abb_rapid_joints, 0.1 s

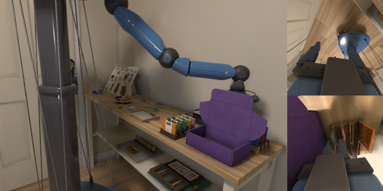R joints 83 41 46 -2 -88 -141, 137 -785 938, -4 2 -100, 85 -53 -5, 25. L joints 29 -9 112 0 -104 -35, 343 360 922, 0 0 -100, -10 -99 0, 94. Torso joints 806. Base. Camera -772 -723 1253, 90 38 -23, 39 -92 2
T_ROB_R: MoveAbsJ [83.4,40.7,45.5,-2.3,-87.9,-141.1], vmax, fine, tool0;
T_ROB_R: g_MoveTo 25.4;
T_ROB_L: MoveAbsJ [28.8,-8.7,112.4,0.0,-103.5,-34.5], vmax, fine, tool0;
T_ROB_L: g_MoveTo 94.0;
Set_torso [806.2];
Set_base [0.0,0.0,0.0];

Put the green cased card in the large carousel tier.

T_ROB_R: MoveAbsJ [83.4,40.8,45.3,-2.3,-87.8,-141.1], vmax, fine, tool0;
T_ROB_R: g_MoveTo 0.4;
Set_base [0.1,0.1,0.0];
